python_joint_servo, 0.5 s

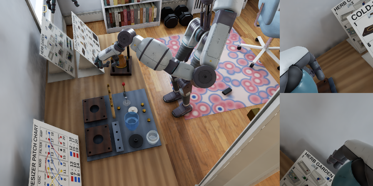R joints 93 45 -71 92 -121 78 -135, 817 -219 463, 0 0 -100, 100 0 0, 119, tips 21 -14 152, 30 130 154, 6 130 155. L joints 50 36 -46 109 29 -79 40, 698 115 225, 4 0 -100, -98 17 -4, 29, tips 24 -24 133, 25 -93 135, 9 -54 92. Torso joints 557. Base. Camera 881 1011 1162, -24 -55 -80, -91 41 -1
right.servo_j([1.620, 0.777, -1.238, 1.605, -2.111, 1.365, -2.351])
right.gripper.move(0.119)
right.move_thumb(0.021, -0.014, 0.152)
right.move_index(0.030, 0.130, 0.154)
right.move_middle(0.006, 0.130, 0.155)
left.servo_j([0.875, 0.632, -0.811, 1.908, 0.512, -1.370, 0.702])
left.gripper.move(0.029)
left.move_thumb(0.024, -0.024, 0.133)
left.move_index(0.025, -0.093, 0.135)
left.move_middle(0.009, -0.054, 0.092)
torso.move(0.557)
base.move(0.000, 0.000, 0.000)

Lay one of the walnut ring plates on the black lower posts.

right.servo_j([1.620, 0.776, -1.238, 1.604, -2.110, 1.365, -2.352])
left.servo_j([0.933, 0.595, -0.800, 1.578, 0.593, -1.158, 0.507])
left.move_middle(0.009, -0.055, 0.092)
